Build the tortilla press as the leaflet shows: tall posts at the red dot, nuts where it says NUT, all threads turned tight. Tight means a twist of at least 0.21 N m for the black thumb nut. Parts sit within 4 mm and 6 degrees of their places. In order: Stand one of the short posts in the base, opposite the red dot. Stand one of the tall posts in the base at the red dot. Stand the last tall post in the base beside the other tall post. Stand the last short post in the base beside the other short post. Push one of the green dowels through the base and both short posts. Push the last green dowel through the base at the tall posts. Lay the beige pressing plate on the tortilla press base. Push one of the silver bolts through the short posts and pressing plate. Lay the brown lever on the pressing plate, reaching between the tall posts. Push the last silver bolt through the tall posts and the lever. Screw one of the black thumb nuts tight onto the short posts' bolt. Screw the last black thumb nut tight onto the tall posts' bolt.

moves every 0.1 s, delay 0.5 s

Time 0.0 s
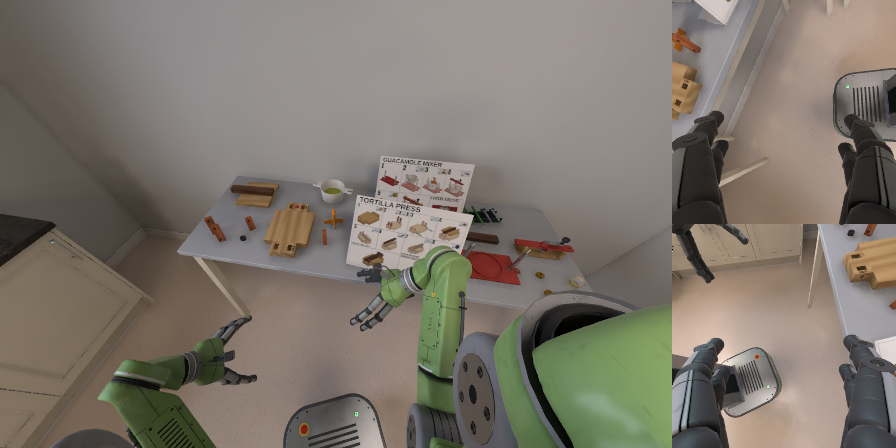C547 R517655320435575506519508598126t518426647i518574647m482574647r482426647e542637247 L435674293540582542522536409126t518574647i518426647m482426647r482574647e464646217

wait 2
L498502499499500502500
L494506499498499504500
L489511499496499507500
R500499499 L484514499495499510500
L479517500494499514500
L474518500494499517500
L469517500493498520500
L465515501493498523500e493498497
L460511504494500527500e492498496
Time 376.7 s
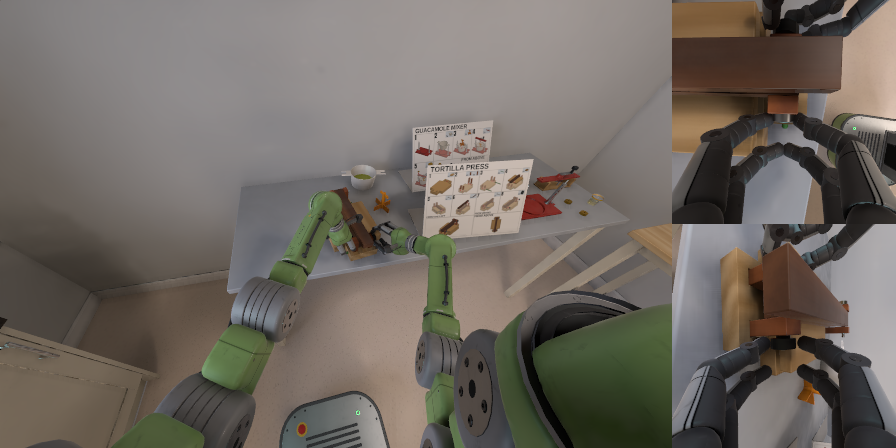C547 R538668387445554564481417553026t518479647i518522647m482522647r482478647e549626274 L507668376527595516533507406019t518516647i518481646m482494643r482506643e466605292

R499498502463500486500t500527486i500462480m500477486r500523486 Li503516494
R499498501468500488500t500524489i500466484m500481490r500519490 Li503516494m500505498r500495498
R499498501474500490500t500523490i500469486m500483492r500517492 Li504516494
R499498500482500493500t500521491i500471487m500485493r500515493 Li504516494
Rt500520492i500473489m500487494r500513494 Li504516494
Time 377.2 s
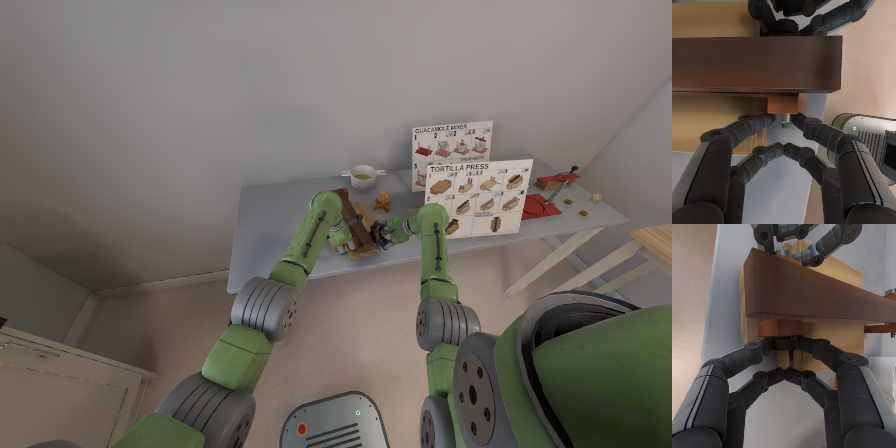C547 R538668387455583533471452583020t518483646i518519645m482505641r482495641e551616287 L507668376527595516533507406019t518516647i518481646m482494643r482506643e466605293

Rt500518492i500477491m500490495r500510495 Li504516494
Rt500515494i500480493m500493497r500507497 Li504516494
Rt500513495i500483495m500496499r500504499 Li504516494
Rt500507497i500490497m500498499r500502499 Li504516494
R500499498501500500500t500501500i500499500m500499500r500501500 Li504516494
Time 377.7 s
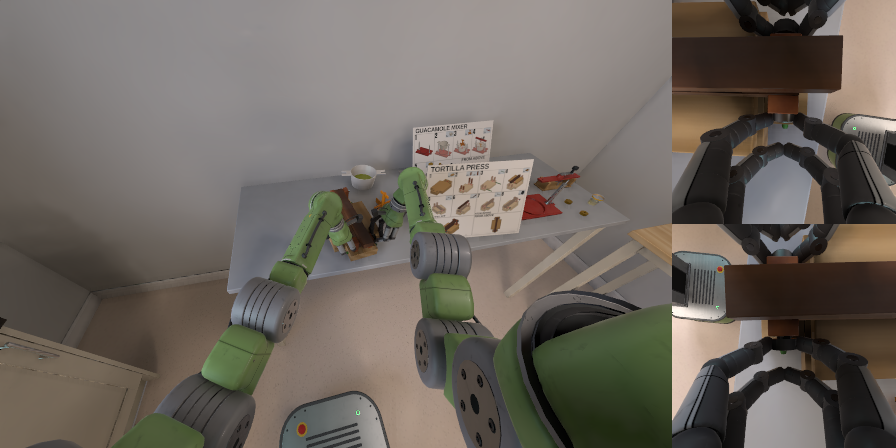C547 R538668387470595490467499594020t518482646i518519645m482505642r482495642e550597315 L508668376527595516533507406019t518516647i518481646m482494643r482506643e466605292

R500500498504500501500t500499500i500501500m500500499r500500499 Li504516494
R500500498511500503500t500499500m500501500r500499500 Li504516494
R500500497519500506500t500498499i500501499m500502499r500498499 Lt499489496i504516494
R500500496527500510500t500498500i500502500m500502500r500498500 Li504516494
R500500495532500512500t500494500i500507500m500511502r500489502 Li504516494
R499500495537500513500t500496500m500513503r500486503 Li504516494
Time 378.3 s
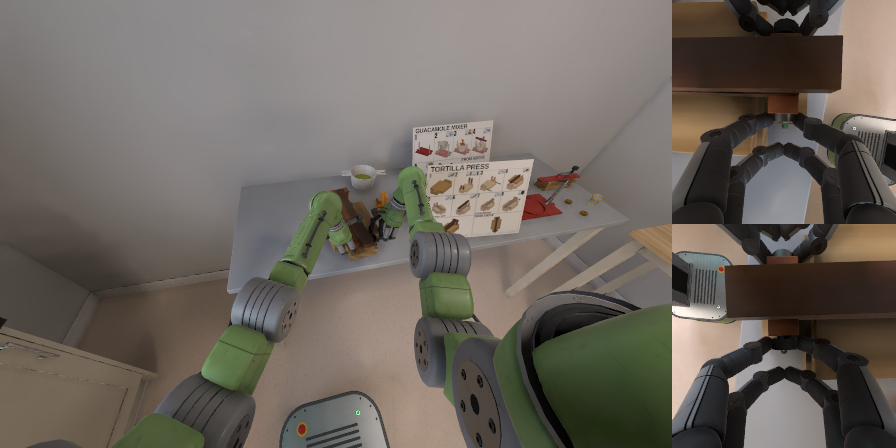C547 R538667387470595492467498594023t519481647i518520646m482507643r482493643e549597315 L508668376527595516533506406019t518516647i518481646m482494643r482506643e466605292

R499500496541500514500t500497500m500513503r500487503 Lt500490496i504516494m500504498r500496498
R500500497536500512500i500501500m500509502r500491502 Li504516494
R501500497527501509500i500498500 Li504516494
R501500499516501506500m500503501r500497501 Li504516494
R500500499507500503500 Li504516494
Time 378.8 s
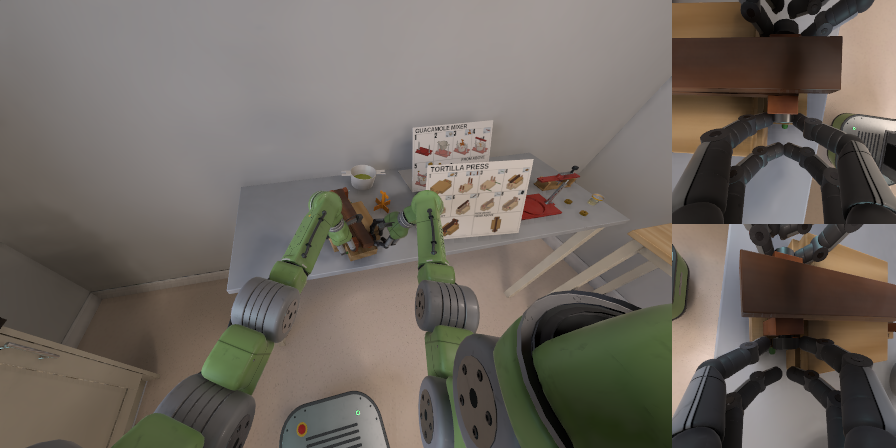C547 R538668387457585531471455584032t519477647i518525646m482513643r482487643e550611294 L507668376527595516533506406019t518516647i518481646m482494643r482506643e466605292

Li504516494
Li504516494
Rt500502500m500499500r500501500 Li504516494
R499498499t500505500i500494500m500495500r500505500 Li504516494
R498498500498500499500t500505500i500491500 Li504516494
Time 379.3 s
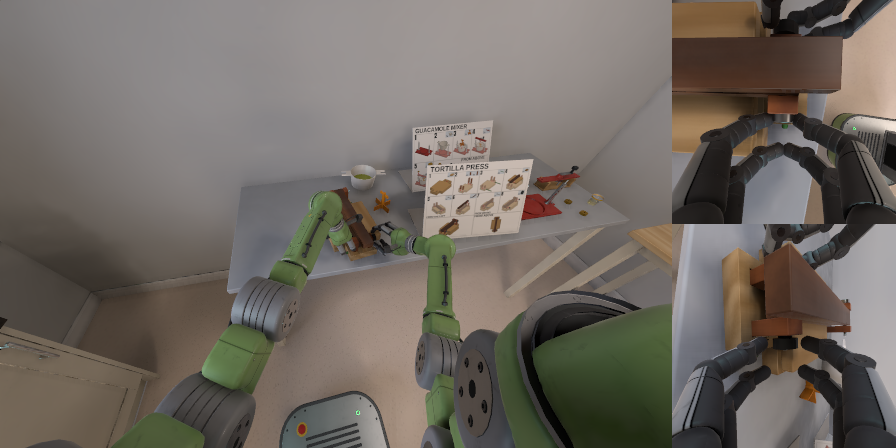C547 R538668387445554564482417553035t519475647i518526646m482524646r482476646e549626273 L507668376527595516533506406019t518516647i518481646m482494643r482506643e466605292

R498498500493500497500t500505500i500496500 Li504516494
R498497500486500495500t500504500i500496500m500495500r500505500 Li504516494
R498497500475499491500t500505498i500494498m500494498r500506498 Li504516494
R497497502464499488500t500520491i500472487m500473487r500527487 Li504516494
R498497502461500486500t500532482i500457473m500460474r500540474 Li504516494
R499497501463500486500i500459475m500466478r500534478 Li504516494
R499498501467500488500t500531484i500462480m500476486r500524486 Li504516494
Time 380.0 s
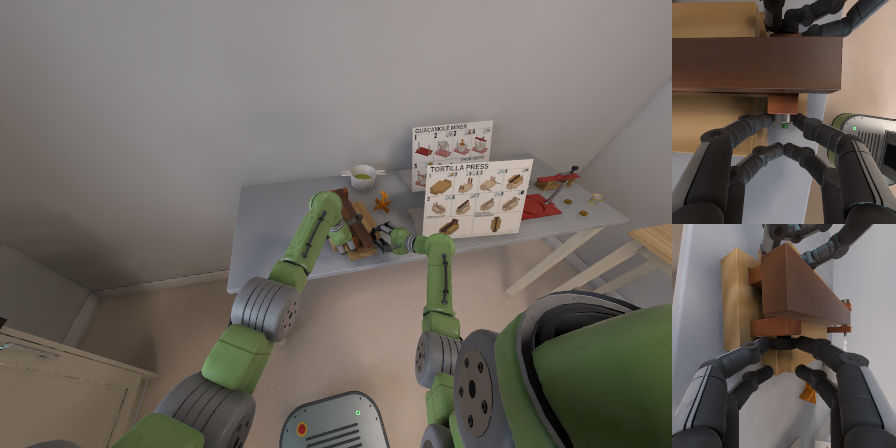C547 R538667387446557562481420556024t519480647i518520646m482520646r482480646e549625274 L507668376527595516533507406019t518516647i518481646m482494643r482506643e466605292

R499497501473500490500t500528486i500465483m500479488r500521488 Li503516494
R499497500480500492500t500526487i500468486m500480490r500520490 Li503516494m500505498r500495498
R500497499489500495500t500525488i500469487m500482490r500518490 Lt500489496i503516494
Rt500524489i500471488m500483491r500517491 Li503517494
Rt500523490i500473489m500485492r500515492 Li503516494
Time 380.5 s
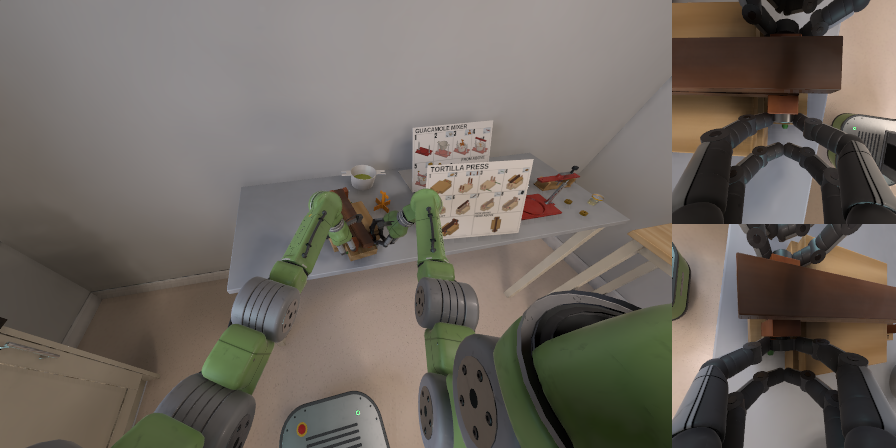C547 R538668387460590518469468589019t518482646i518517644m482505640r482495640e550608299 L508668376527595516533507406019t518516647i518481646m482494643r482506643e466605292

R500498498t500521491i500474490m500487494r500513494 Li503516494
Rt500518492i500477491m500490495r500510495 Lt500490496i503516494m500504498r500496498
Rt500516493i500479492m500492496r500508496 Li503516494
Rt500514494i500481494m500494498r500506498e501520502 Li503516494
Rt500512495i500485495m500496498r500504498 Li503516494
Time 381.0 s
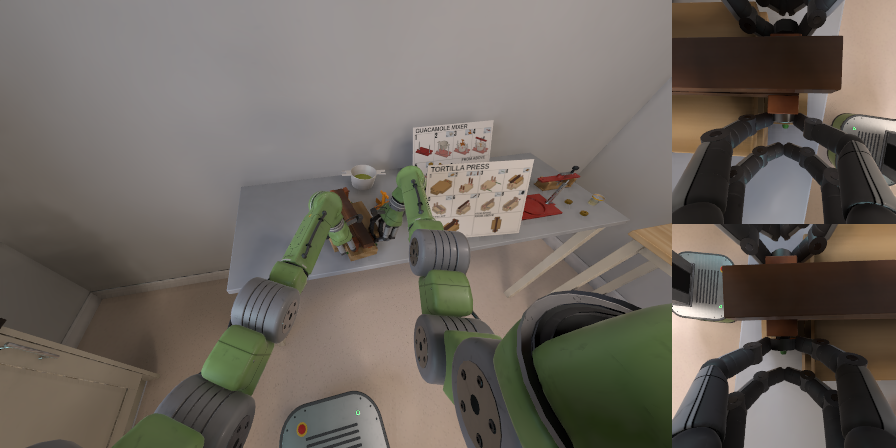C547 R538668387471595490467500594020t518482646i518518645m482505641r482495641e549596316 L508668376527595516533506406019t518516647i518481646m482494643r482506643e466605291

Rt500505498i500493498m500498499r500502499 Li503516494
R500498498501500501500t500499500i500499500m500500499r500500499 Li503516494
R500499498507500503500i500501500m500501500r500499500 Li503516494
R500500497514500505500t500499500i500501500m500501500r500499500 Li503516494
R500500496522500507500t500499500i500502500m500502500r500498500 Lt500489496i503516494m500505498r500495498
R500500496529500510500t500496500i500504500m500505501r500495501 Li503517494
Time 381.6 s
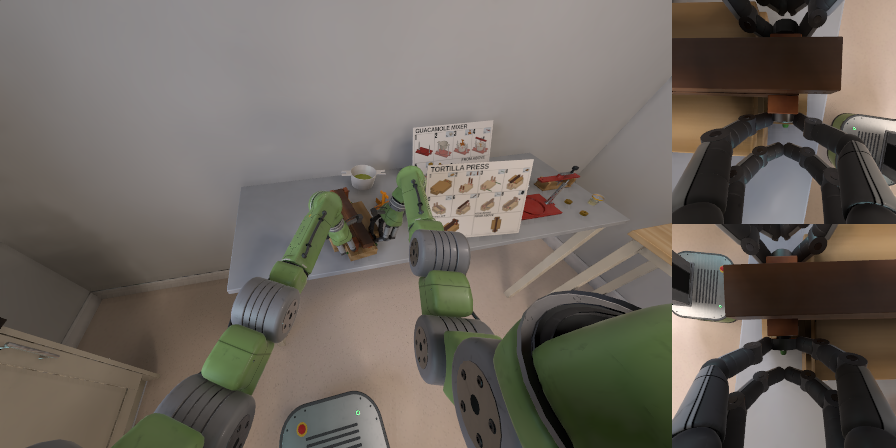C547 R538668387471595490467500594021t518482647i518519646m482506642r482494642e549597316 L508668376527595516533506406019t518516647i518481646m482494643r482506643e466605292

R499500496534500512500t500494500i500507500m500512503r500488503 Li503517494
R499500495539500514500m500514503r500487503 Li503516494
R500501496540500514500t500499500i500503500m500512503r500488503 Lt500490496i504516494m500504498r500496498
R501501496533500512500i500499501 Li504516494
R501500498523501508500i500498500m500504501r500496501 Li504515494
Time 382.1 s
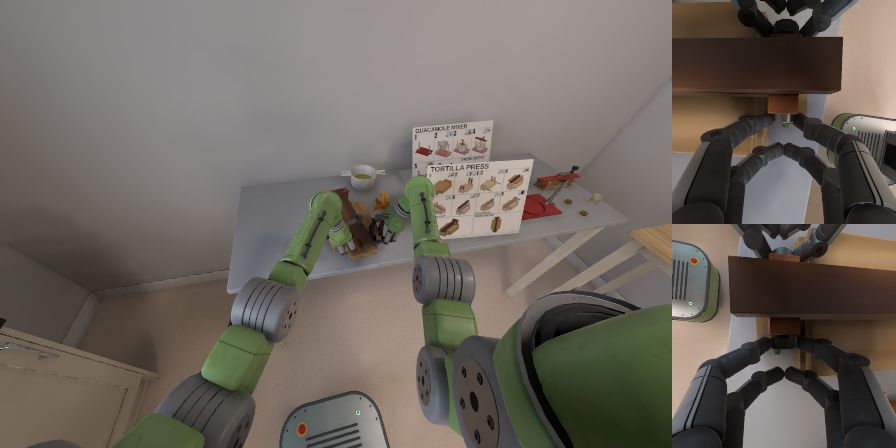C547 R538668387463592512468475591027t518479647i518522646m482508642r482492642e550604305 L507668376527595516533506406019t518516647i518481646m482494643r482506643e466605292

R500499499512501504500r500498501 Li504515494
Li504516494
R499499499r500499500 Li504516494
Li504516494
Rt500505500i500497500m500497500r500504500 Li504516494
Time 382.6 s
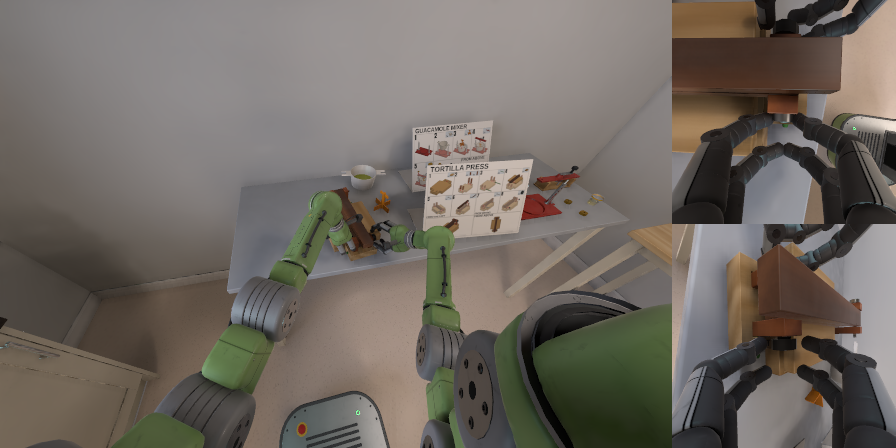C547 R538667387446559560479421558036t518475647i518527647m482523646r482477646e550623277 L507668376527595516533507406019t518516647i518481646m482494643r482506643e466605293

R499499499499500500500i500496500m500496500r500505500 Li504516494
R499499499497500499500t500506499i500496500 Li504516493
R499499499491500497500t500505500i500496500m500496500r500505500 Li504516493
R499498500482499494500t500501499i500496500m500496500r500504500 Li504516493
R498497501470499490500t500502499i500497499m500498499r500503499 Li504517494m500505498r500495498
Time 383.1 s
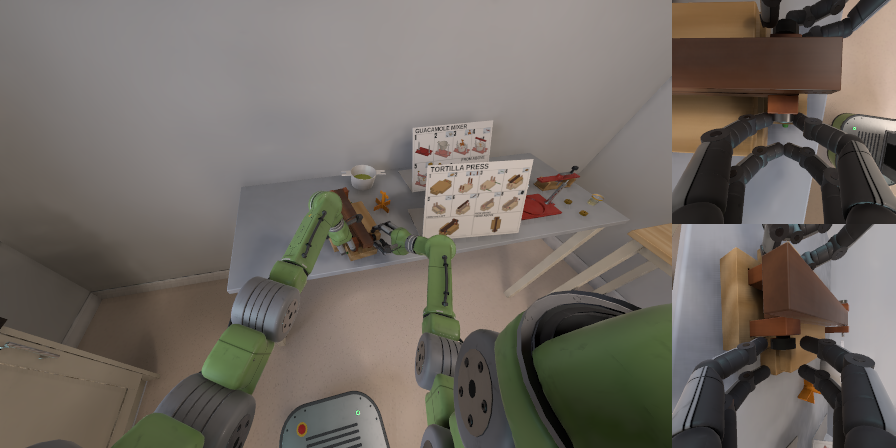C547 R538667387445553564482417553034t518475647i518525646m482524646r482476646e549626273 L507668376527595516533507406019t518516647i518481646m482494643r482506643e466605292

R498497502462500486500t500518492i500475489m500476490r500524489 Li504517494
R498497502461500486500t500530484i500459476m500461476r500539475 Lt500489496i504518493
R499497502464500487500t500533481i500456472m500460473r500540472 Li504517493
R499497501469500489500i500459476m500472481r500528481 Li504517493
R500497500475500490500t501530484i500463481m500475485r500524485 Lt499490496i504517494
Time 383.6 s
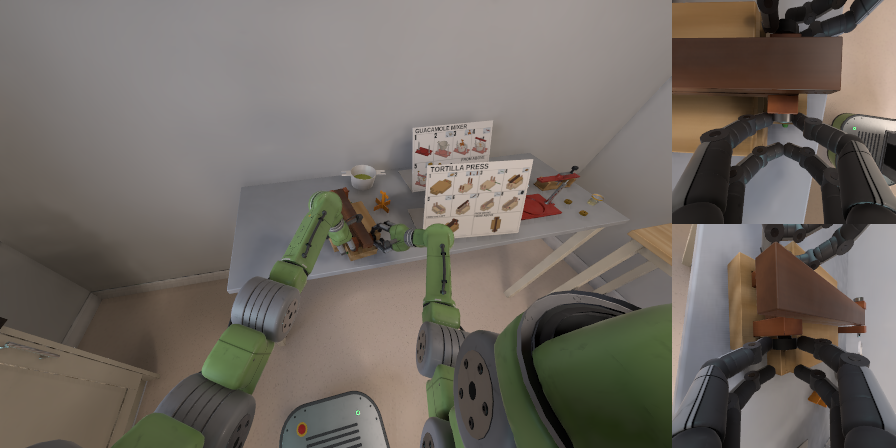C547 R538668387448568552477430567024t518481647i518521647m482518646r482482647e550623278 L507668376527595516533507406019t518516647i518481646m482494643r482506643e466605292

R500497499484500493500t501528486i500465483m500478487r500522487 Li504516494m500504498r500496498
Rt501527487i500467485m500479489r500520489 Li504516494
R500497498t500525488i500468486m500481490r500519490 Li504516494
Rt500524489i500470487m500482491r500518491e500517502 Lt500489496i504516494m500505498r500495498
Rt500521490i500473489m500485492r500515492 Li504517494
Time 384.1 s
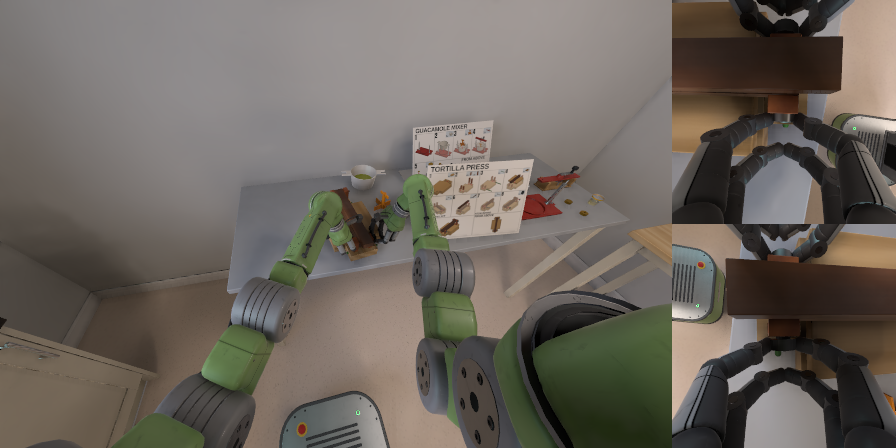C547 R538668387466594499467489594019t518483646i518518644m482506641r482496640e550602308 L508668376527595516533507406019t518516647i518481646m482494643r482506643e466605292

Rm500486493r500514493 Li504517493
Rt500520491i500475490r500513493 Li504517493
Rt500510496i500487496m500493497r500507497 Li504517493
R500498499501500501500t501500500i500499500m500499500r500501500 Li504517494
R500499498506500502500t500499500i500501500m500501500r500499500 Li504517494
R500499498512500504500t500499500i500501500m500501500r500499500 Li504517494
R500499497521500507500t500499499i500502500m500502499r500498499 Li504516494
R500500496528500510500t500497500i500502500m500503500r500497500 Li504516493
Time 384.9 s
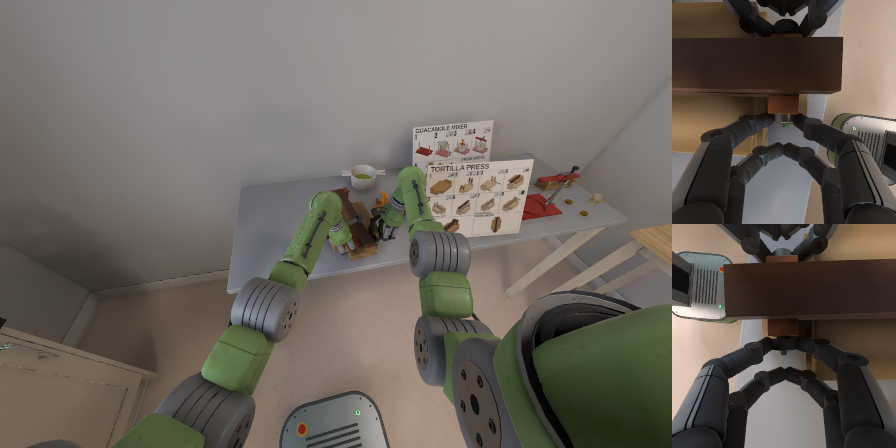C547 R538668387471595490467500594020t518483646i518519645m482506642r482495642e549597316 L508668376527595516533506406019t518516647i518481646m482494643r482506643e466605292

R500500495533500512500t500494500i500507501m500511502r500488502 Lt500490496i504516494m500504498r500496498
R500500496539500514500t500496500i500507501m500513503r500486504 Li504516494
R500500496541500515500m500512503r500486504 Li504516494
R501499496535500512500i500502501m500508503 Li504516493
R501499498526501508500i500499500r500495501 Li504517493
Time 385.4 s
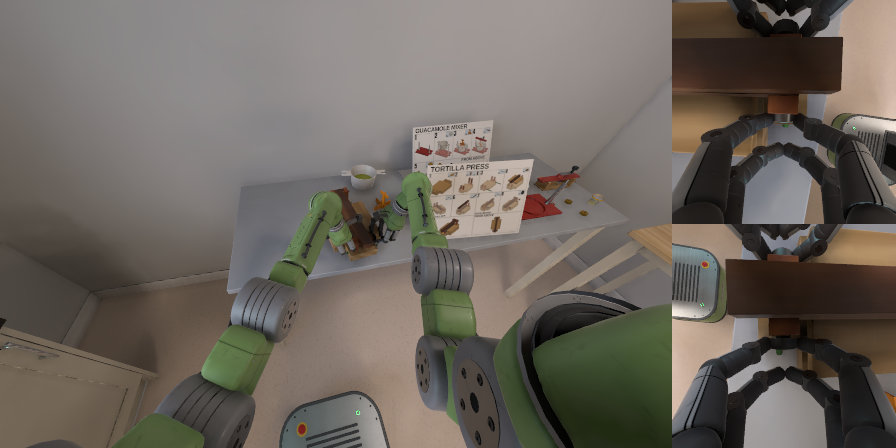C547 R538668387465594506468482593025t518480647i518521645m482508643r482493642e550603306 L508668376527595516533506406019t518516647i518481646m482494643r482506643e466605292

R501499499515501505500i500497500m500503501 Li504517493m500505498r500495498
R500499499r500498500 Lt500489496i504517493
Li504518493
Li504518493
Rt500503500i500498500m500497500r500502500 Li504517493
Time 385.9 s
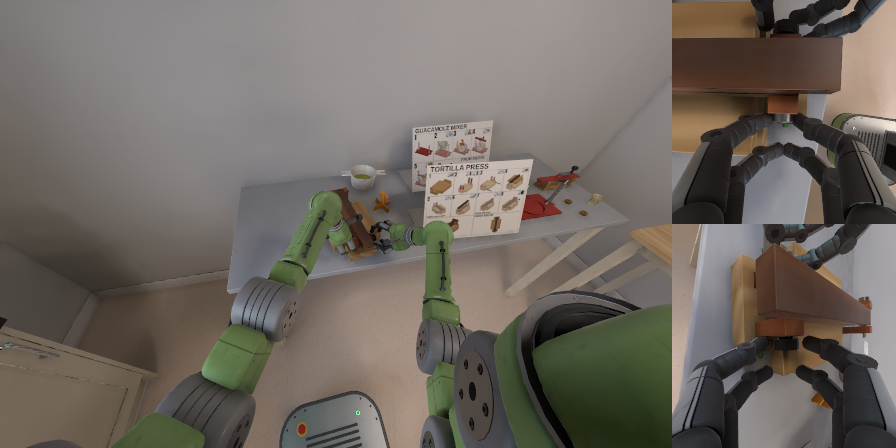C547 R538667387446560559479422559037t518475647i518528647m482523646r482477646e549625275 L507668376527595516533506406019t518516646i518481646m482494643r482506643e466605293

R498499499499500500500t500505500i500495500m500495500r500504500 Li504517493
R498498500497500499500m500495500 Lt500490496i504517494
R498498500492500497500t500505500i500495500m500495500r500504500 Li504517494
R498497500485500494500t500504500i500495500m500495500r500504500 Li504517493
R498497501472499490500t500499500r500504500 Li504517493
R498497502462499487500t500507497i500490497m500490496r500509497 Li504517493
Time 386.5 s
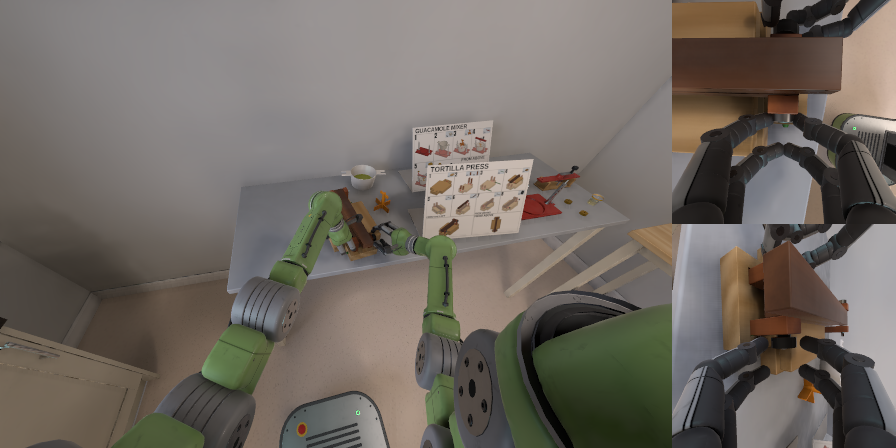C547 R538668387445553564482417553032t518477646i518525646m482524647r482476646e549626273 L507668376527595516533506406019t518516647i518481646m482494643r482506643e466605292

R498497502461500486500t500521491i500472487m500473487r500526488 Li504517493
R498497502464501486500t500532483i500459476m500462476r500537477 Li504517493
R499496501468501488500t500529485i500464480m500473483r500528483 Lt500489496i504518493
R500496500474500490500t500527488i500468485m500480489r500521489 Lt500488496i504518493m500506497r500494497
R500496499482500493500t501524489i500472488m500483491r500517491 Li504518493
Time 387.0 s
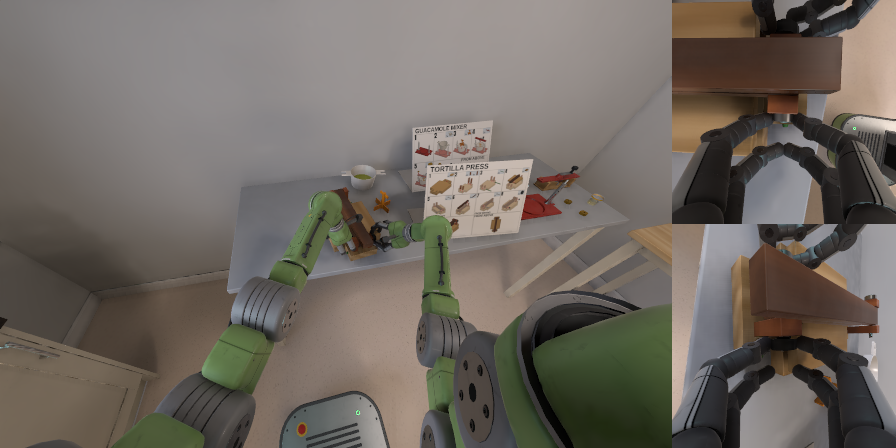C547 R538668388451575544474439575025t518479647i518520647m482517647r482482646e550620281 L507668376527595516533507406019t518516646i518481646m482494643r482506643e466605293

R500497499491500497500t501523490i500475491m500485493r500515493 Li504518493
Rt501521491i500479493m500488495r500512495 Li504517494
Rt501518492i500483495m500492496r500509496 Lt499489496i504516494m500505498r500495498
Rt501516494i500486497m500495498r500506498 Li504516494m500504498r500496498
R500498498t500509497i500492498m500497499r500503499 Lt500491497i504515494m500503499r500497499
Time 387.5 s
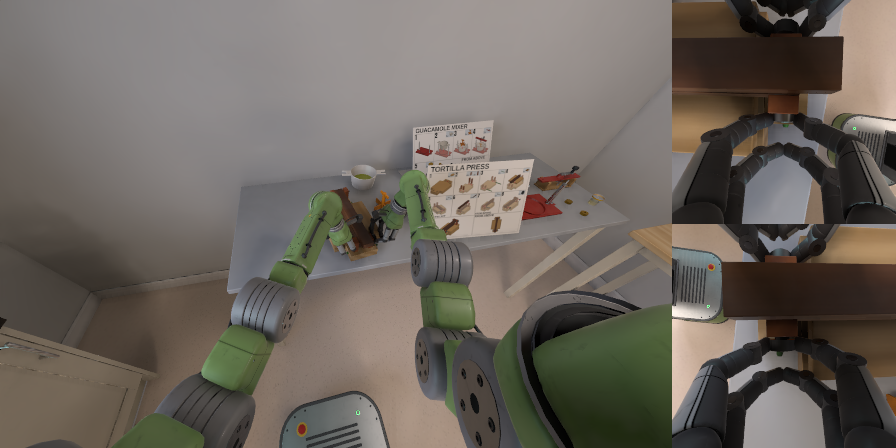C547 R538668387470595492467497595019t518481647i518516644m482504641r482494642e549597315 L508668376527595516533506406019t518516647i518482646m482494643r482506643e467605291

R500498498501500500500t500501500i500498500m500499500r500501500 Lt500492497i504514495m500502500r500498500
R500499498504500501500t500499500i500500499m500500499r500500499 Li504514495
R500500497511500504500t500499499i500501499m500501499r500499499 Lt500492497i504513495m500501499r500499499
R500500497519500507500t500498499i500501499m500502499r500498499 Lt500493497i504512495m500501499r500499499
R500500496526500509500t500498499i500502500m500502500r500498500 Li504511496m500500499r500500499
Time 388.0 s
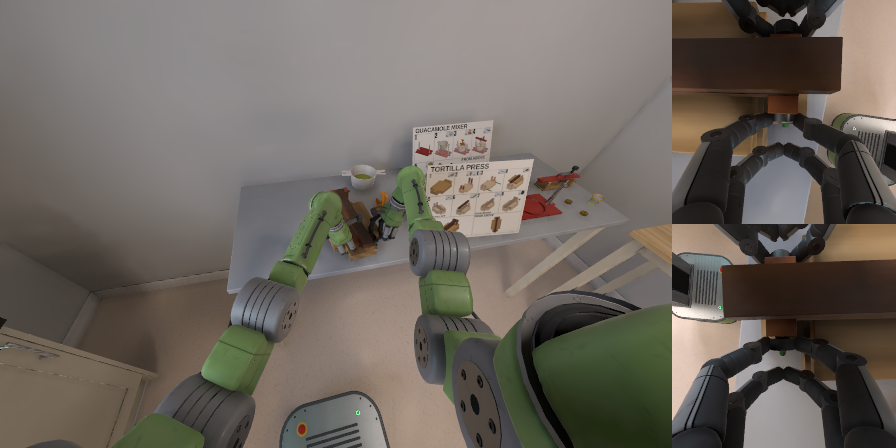C547 R538668387470595490467500594020t518481647i518517645m482505642r482493643e549597316 L508668376527595516533506406019t518516647i518481646m482494643r482506643e466605292

R500500495532500511500t500495500i500507501m500513502r500490502 Lt500492497i504513495m500502499r500498499
R500500495537500513500t500497500i500509502m500515504r500488504 Lt500489496i504517494m500506498r500495498
R500500496541500514500m500514504r500488504 Lt500486495i504522491m500510496r500490496
R500500496536500512500i500503501m500509502r500492502 Li504522491
R501501497527501509500i500499500m500505501r500495501 Lt500488495i504520491m500508496r500492496
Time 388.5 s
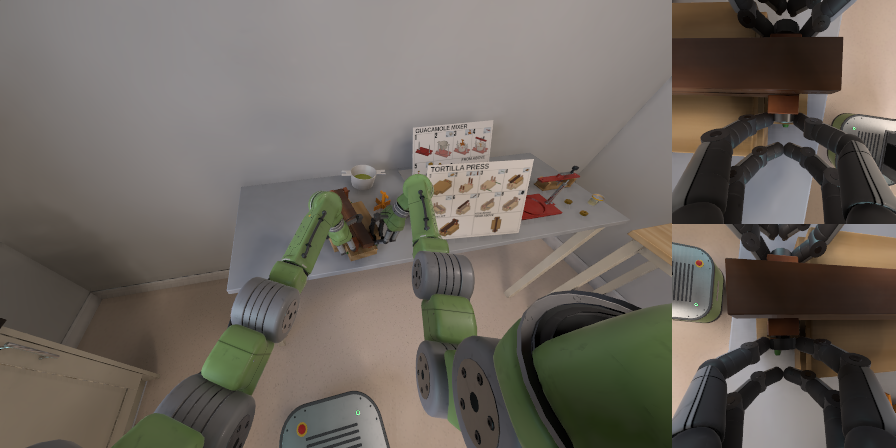C547 R538668387464593509468479592025t518478647i518520645m482507642r482491642e550603307 L508668376527595516533506406019t518516647i518481646m482493643r482507643e466605292

R500500499516501506500i500497500 Lt500490496i504518493m500505498r500495498
Lt500491497i504516494m500503499r500497499
Rr500499500 Lt500492497i504515495m500502499r500498499
Li504514495m500502499r500498499
Rt500503500i500499500m500499500r500502500 Lt500493498i504512496m500500499r500499500
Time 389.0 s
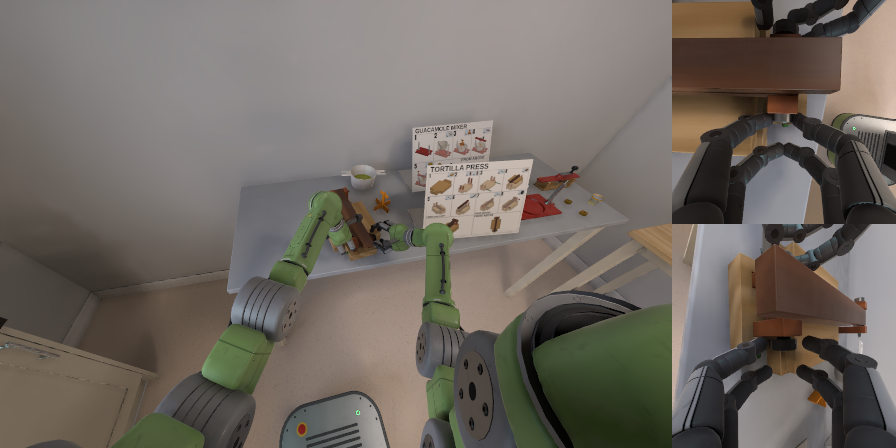C547 R538667387447561559478423560037t518475647i518528646m482523646r482478646e550623278 L507668376527595516533506406018t518515647i518481646m482494643r482506643e466605293

R500499498t500506499i500496500m500496500r500505500 Li504512496
R500499498499499499500t500506500 Li504512496
R500498499493499497500t500506500i500496500m500496500r500505500 Li504512496m500501500r500500499
R499497500486500495500i500496500m500496500r500504500 Li504511496
R498497501475500492500t500501500i500496500m500496500 Lt499494497i504511496m500500501r500501500
R497497502464500488500t500505498i500496499m500496499r500504499 Li504511496
R498497502461500486500t500518493i500478491m500479491r500521491 Li504512496m500501500r500499500
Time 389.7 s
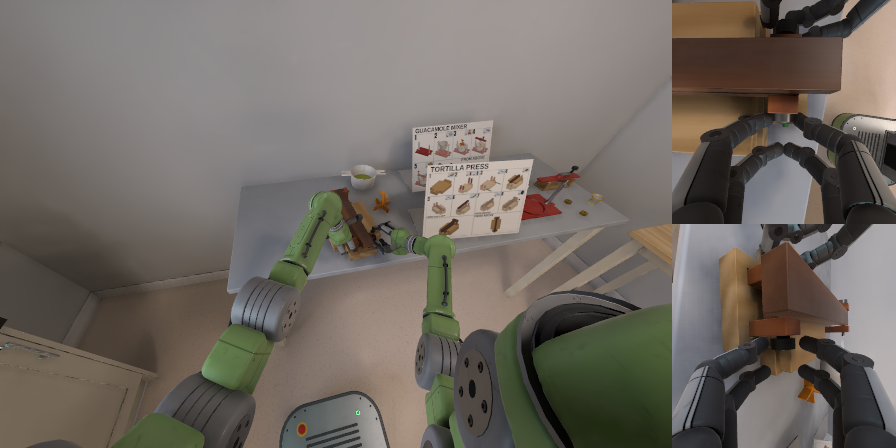C547 R538667387445553564482417553031t518477647i518524646m482523646r482477646e549626273 L507668376527595516533507406019t518516647i518481646m482493643r482507643e466605292

R499497502463500486500t500529486i500464482m500467482r500534481 Lt500492497i504515494m500503498r500497498
R499496501467500488500t500526487i500467483m500473485r500528484 Lt500487495i504520492m500509495r500491496
R499496501473500490500t501521490i500473488m500486493r500514493 Lt500486495i504521491m500511495r500489495
R500497500480500493500t501517493i500480493m500492497r500508497 Lt500485494i504523490m500511495r500489495
R500497499490500496500t501514494i500486496m500496499r500504499 Li504522490m500510495
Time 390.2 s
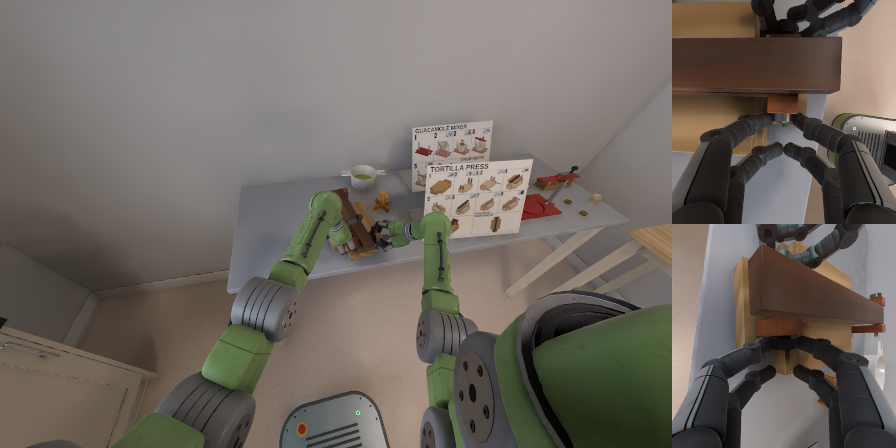C547 R538668387452578541473443577024t518480647i518521647m482517646r482483646e550617286 L507668376527595516533507406019t518516647i518481646m482492644r482508643e466605293

R500497498497500498500t500513494i500489497m500499499r500502499 Lt500486494i504521491m500509496r500491496
Rt500511495i500492499m500501500r500499500 Lt500486495i504520492m500508496r500492497
R500498498500500500500t500509496i500494500m500503501r500498501 Lt500487495i504519492
Rt501509496i500492499m500502501 Li504519492m500507497r500493497
Rt501511496i500489498m500499500r500501500 Lt500488496i504518493m500506497r500494497
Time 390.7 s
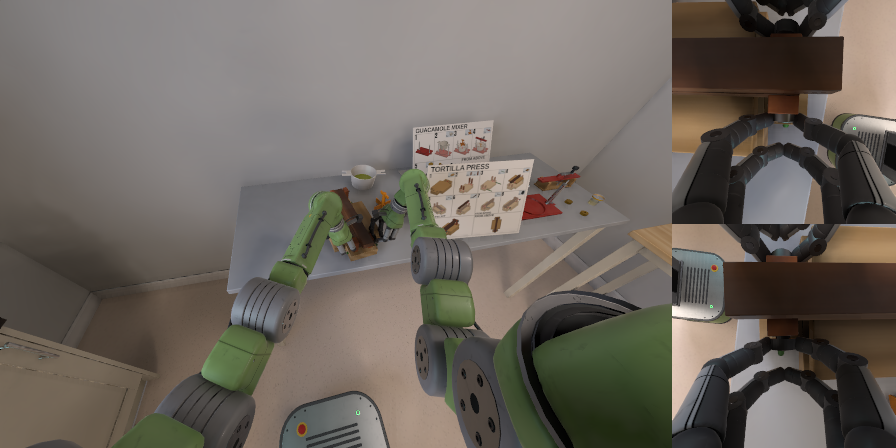C547 R538668387469595493467496594019t518482647i518517644m482506642r482495642e550598314 L508668376527595516533506406018t518516646i518482646m482494643r482506642e466605291

Rt500508497i500492498r500502499 Lt500489496i504517494m500505498r500495498
R500499498501500500500t500502500i500498500m500499500r500501500 Lt500490496i504516494m500504498r500496498
R500499498503500501500t499499500i500501500m500501500r500499500 Lt500491496i504515494m500503498r500497498
R500500498509500503500t500499500i500502500m500502500r500498500 Lt500491497i504514495m500502499r500498499
R500500497517500506500t500498499i500502500m500503500r500497500 Li504514495m500503499
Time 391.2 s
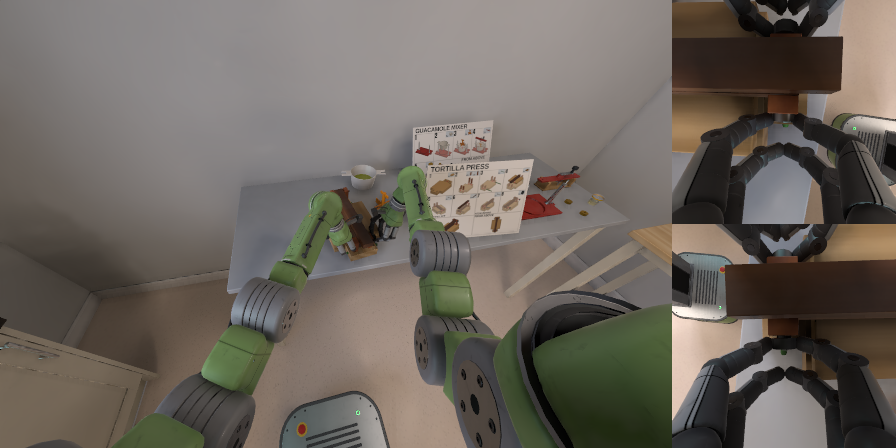C547 R538667387470595490467499594021t518482647i518519645m482509643r482493643e549597316 L508668376527595516533507406018t518516646i518481646m482494643r482506643e466605292

R500500495525500509500t500498499i500503500m500504500r500496500 Lt500489496i504516494m500505498r500495498
R500500495531500511500t500494499i500506500m500509501r500489501 Li504517494
R499500495536500513500t500495500i500506501m500511503r500488503 Li504516494
R499501496541500514500t500497500m500511503r500488503 Lt500490496i504515494m500504498r500496498
R500501496538500513500i500501500 Lt500491497i504515495m500503499r500497499
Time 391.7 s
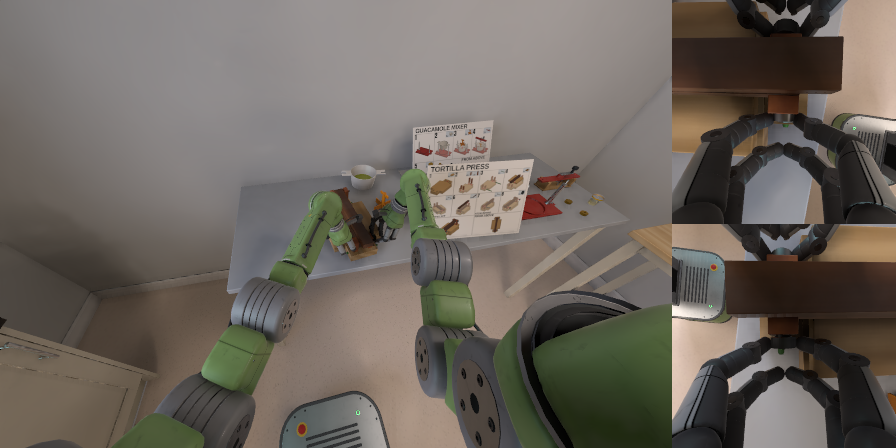C547 R538668387467594499467490594025t518480647i518521646m482509643r482492643e550599312 L508668376527595516533506406019t518516647i518481646m482493643r482506643e466605292

R501500497529501510500i500498500m500505501r500495501 Li504514495r500498499
R501500499518501506500 Lt500492497i504514495m500502499
Li504514495
R499500499502500501500 Lt500493497i504513495m500501499r500499499
Li504512496r500499500
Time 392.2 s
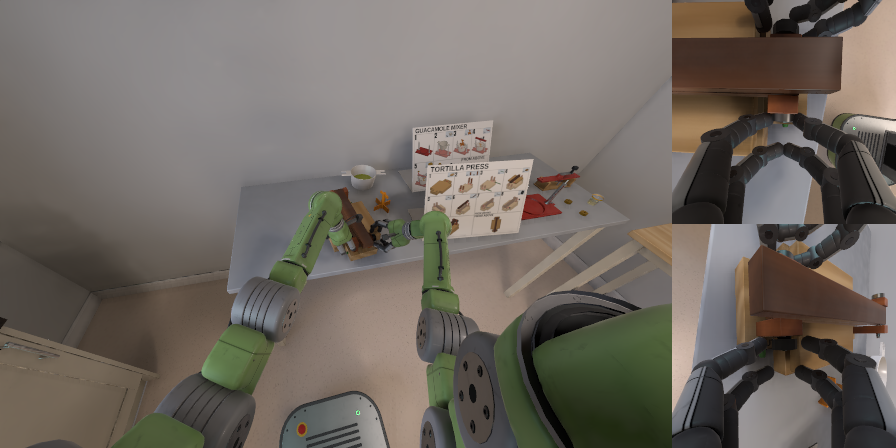C547 R538667387448565555477427565037t518475647i518527646m482522646r482478646e550622278 L507668376527595516533507406019t518516647i518481646m482493643r482506643e466605292

Li504513495
Rt500505500i500496500m500496500r500504500 Lt500490496i504516494m500505498r500496498
R499499498499500500500 Lt500488496i504518493m500507497r500493497
R498499499494500498500t500505500i500496500 Li504519493
R498498500487500496500t500505500i500496500m500496500r500504500 Li504519492
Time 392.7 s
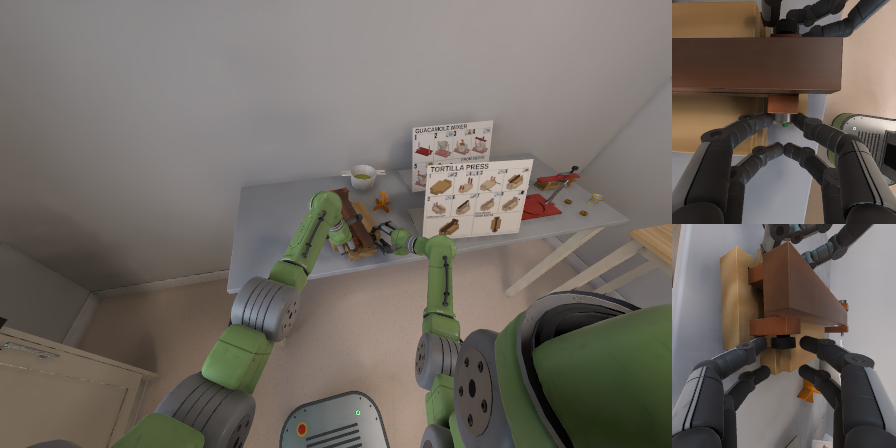C547 R538667387445553565482417552034t518475647i518525646m482525646r482476646e549626273 L507668376527595516533507406019t518516647i518481646m482493643r482507643e466605292

R498497501477499492500i500501500m500496500r500504500 Lt500489496i504518493r500495498
R498498501465499488500t501500500 Lt500491497i504516494m500504499r500496499
R499497502461500486500t500509496i500486495m500489496r500511496 Lt500492497i504514495m500502499r500498499
R499496502463500486500t500523489i500464483m500470485r500530485 Lt500493497i504513495m500501499r500499499
R499497501467500488500t500535480i500452470m500458472r500542471 Lt500494498i504511496m500499500r500501500
R499497501472500490500t500532482i500458475m500470480r500531480 Li504511496
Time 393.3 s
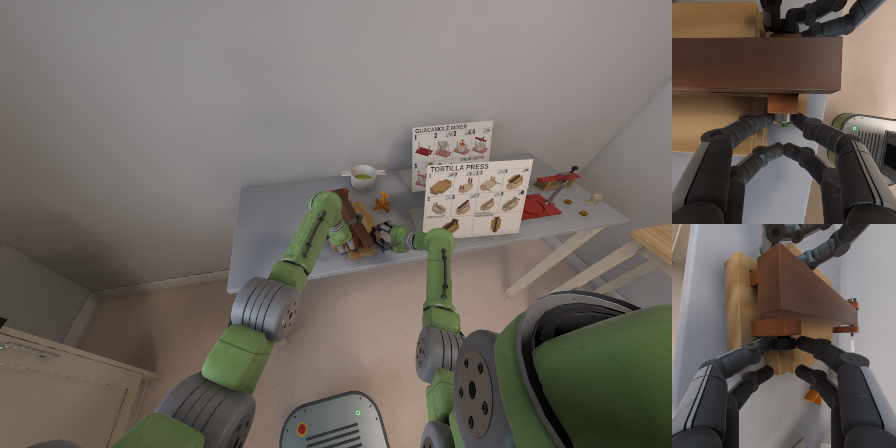C547 R538668387447563557479425563024t518481647i518521646m482520646r482480646e550624276 L507668376527595516533507406019t518516647i518481646m482494643r482506643e466605292

R500497500478500491500t500530484i500462480m500476485r500524485 Lt500491497i504513495m500503499r500497499
R500496498487500494500t501527487i500467485m500480489r500520489 Lt500488495i504517493m500507497r500494497
Rt501526488i500470488m500482491r500518491e498511512 Li504516494m500506498
R501498497499500500500t501524489i500473489m500485492r500516492 Lt500489496i504516494r500495498
Rt501521490i500476491m500488494r500513494 Li504516494
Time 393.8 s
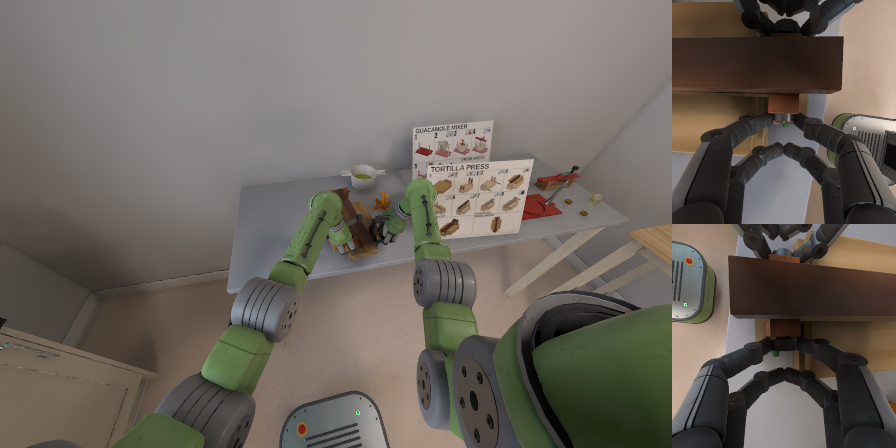C547 R538668387464593505468483593019t518483646i518517644m482505641r482495641e551605304 L508668376527595516533507406019t518517647i518481646m482493643r482507643e466605292

R500499498t501518492i500480493m500492496r500508496 Li504517494m500505498r500495498
Rt500515494i500484496m500496498r500505498 Li504516494
Rt500511496i500488497m500498499r500503499 Li504516494m500504498r500496498
Rt500505498i500495499m500498499r500501499 Lt500490496i504515494
R500499498502500501500t500500499i500499500m500499500r500500499 Li504515494m500503498
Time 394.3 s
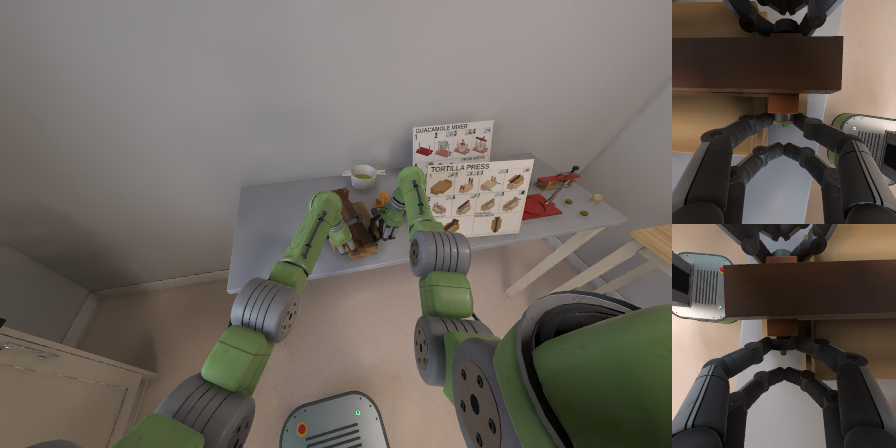C547 R538668387470595490467500594020t518482647i518518644m482506642r482495642e549597316 L508668376527595516533506406019t518516647i518481646m482494643r482506643e466605291

R500500497508500503500t500499500i500501500m500500499r500499500 Li504515495
R500500497514500505500t500499500i500501500m500501500r500499500 Li504515494m500504498
R500501496523500508500t500498500i500502500m500502500r500498500 Lt500489496i504516494m500505498r500495498
R500501496530500511500t500495500i500504500m500507501r500493501 Li504518493m500506498r500494498
R500500495535500513500i500508501m500512503r500487503 Lt500488496i504518493
R500500496540500514500i500509501m500513504r500487504 Li504517493
R500500496540500514500t500499499i500505501m500511503r500489503 Lt500489496i504517494m500505498r500495498
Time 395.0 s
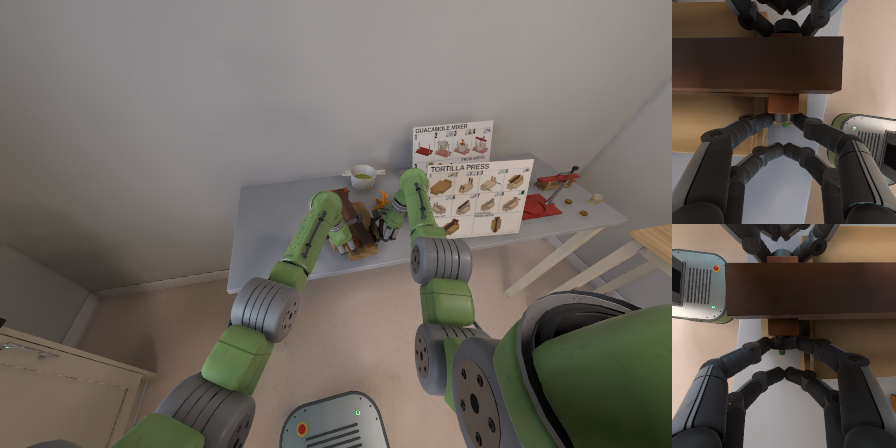C547 R538668387468595497467492594024t518480647i518520645m482507642r482493642e550599313 L508668376527595516533506406019t518516647i518481646m482494643r482506643e466605292

R501499496532501511500i500500501m500507502 Lt500491497i504515495m500503499r500497499
R501499498522501507500i500497500m500504501r500496501 Lt500493497i504513495m500501499r500499499
R501499499512501504500i500496500 Lt500494498i504511496m500499500r500501500
Lt500495498i504510497m500498501r500502501
Rm500501500 Lt500494497i504511496m500499500r500501500
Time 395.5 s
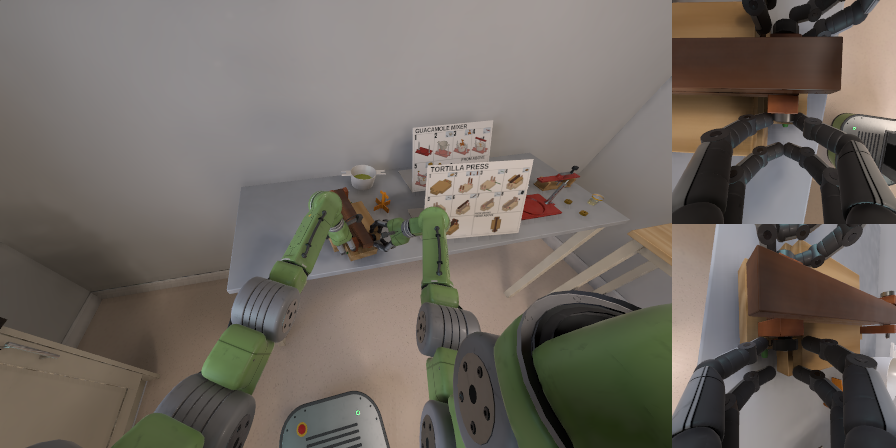C547 R538668387450573547475436573037t518475647i518529646m482519645r482481645e550617285 L507668376527595516533506406019t518516647i518481646m482494643r482506643e466605292

R499498499 Lt500492497i504512495m500502499r500498499
Lt500491497i504513495m500504498r500497498
Lt500488496i504517493m500507497r500493497
R499498499 Lt500486495i504521492m500510496r500490496
Re500523502 Li504520492m500508496r500491496
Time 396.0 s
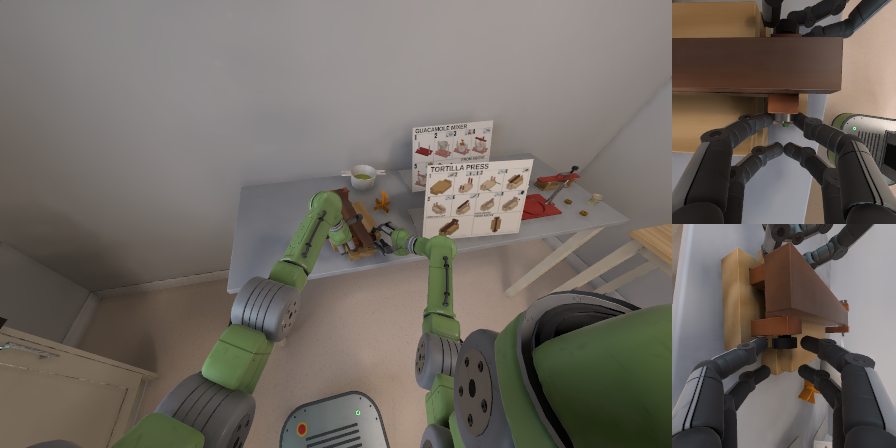C547 R538668387445553564482417553034t518475646i518525647m482524646r482476647e549626273 L507668376527595516533507406019t518516647i518481646m482492643r482508643e466605292

Re500523502 Lt500488495i504518493m500506497r500494497
Re500523502 Lt500490496i504516494m500504498r500496498
R499499499e501523502 Lt500491497i504515495m500503499r500497499
Li504514495m500502499r500498499
Li504514495
Rt500501500i500498500m500499500r500502500 Lt500491497i504514495
R499499499499500499500t500504500i500495500m500495500r500505500 Lt500492497i504513496m500501500r500499500
R499499499498499499500 Li504512496
R499499500493499497500t500504500i500495500m500495500r500505500 Lt500493497i504512496
R499498500487500495500t500504500i500495500m500495500r500504500 Li504511496m500501500r500500499
R498497501475500491500t500504500 Li504511497m500500499
R498497501464500488500t500511496i500483493m500483493r500517493 Li504512495m500501499r500499499
R499497502461500486500t500525487i500463479m500465480r500535479 Lt500491496i504515494m500504498r500496498
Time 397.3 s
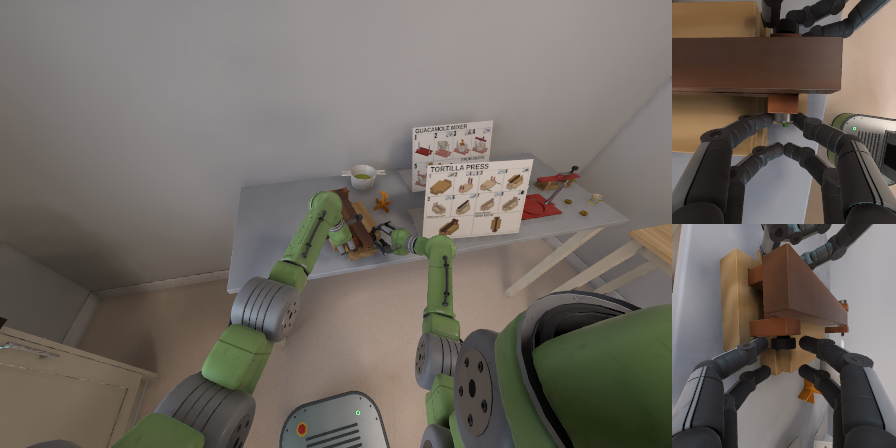C547 R538667387445553564482417553031t518477646i518524647m482524646r482477647e549626273 L507668376527595516533507406019t518516647i518481646m482493643r482507643e466605292

R499498502463500486500t501533480i500455470m500460472r500541471 Lt500489495i504519492m500507497r500493497
R499498501467500487500t501529485i500462479m500476485r500525484 Lt500486495i504521492m500509496r500491496
R499497500473500490500t500527487i500464482m500477487r500523487 Lt500485494i504522491m500511495r500489495
R500496499480500492500t500526487i500466484m500478488r500522488 Lt500483493i504523490m500512494r500488494
R500497498489500495500i500467484m500479488 Lt500484493i504522490m500511495r500489495
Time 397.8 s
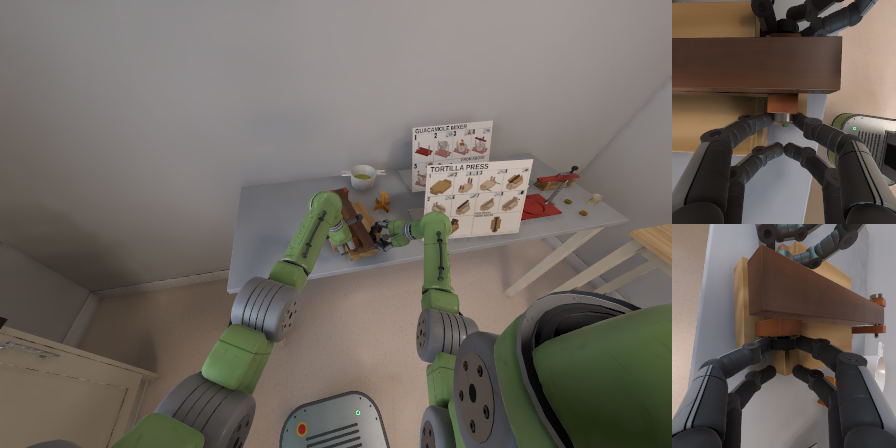C547 R538668388452578541473443577023t518480647i518520647m482515646r482485646e551617287 L507668376527595516533507406019t518516647i518481646m482493643r482507643e466605293

R500498498496500498500t501525488i500469486m500480489r500521489 Lt500485494i504521491m500509495r500490496
Rt501523489i500471488m500482490r500518490 Li504520492m500509496r500491496
Rt500522490i500474490m500484492r500517491 Lt499486494i504520492m500508496r500492496
Rt500515494i500482494m500489495r500511494 Lt499487495i504519493m500507497r500493497
Rt500505499i500494499m500496499r500504499e501506500 Li504519493
